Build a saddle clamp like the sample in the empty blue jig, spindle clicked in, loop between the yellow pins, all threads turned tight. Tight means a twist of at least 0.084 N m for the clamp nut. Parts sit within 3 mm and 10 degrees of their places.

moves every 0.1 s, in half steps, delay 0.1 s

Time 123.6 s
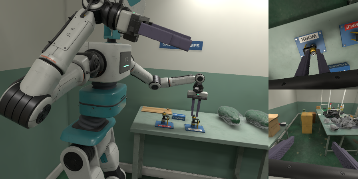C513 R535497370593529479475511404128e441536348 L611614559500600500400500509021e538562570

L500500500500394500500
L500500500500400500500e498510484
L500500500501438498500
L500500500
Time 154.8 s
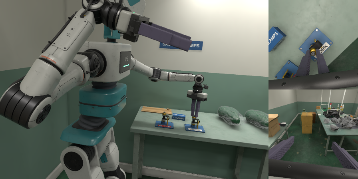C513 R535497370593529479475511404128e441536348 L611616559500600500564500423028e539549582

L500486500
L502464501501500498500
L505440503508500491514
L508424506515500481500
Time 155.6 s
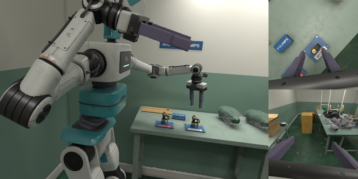C513 R535497370593529479475511404128e441536348 L613592561521596517563500423065e536542589

L500446500515500481504
L500464500511500488500
L500482500506500494500
L500494500
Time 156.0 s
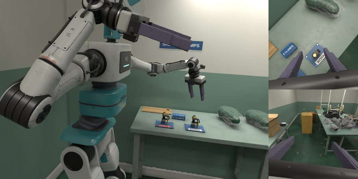C513 R535497370593529479475511404128e441536348 L613582561533591527563500423070e536540590

L500500500500500500500
L500500500
hold
hold
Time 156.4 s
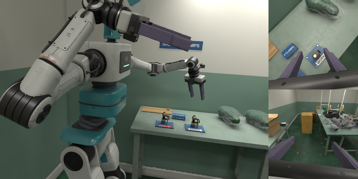C513 R535497370593529479475511404128e441536348 L613582561533591527563500423070e536540590

hold
hold
hold
hold
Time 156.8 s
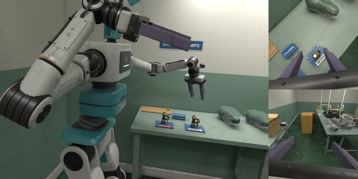C513 R535497370593529479475511404128e441536348 L613582561533591527563500423070e536540590

done
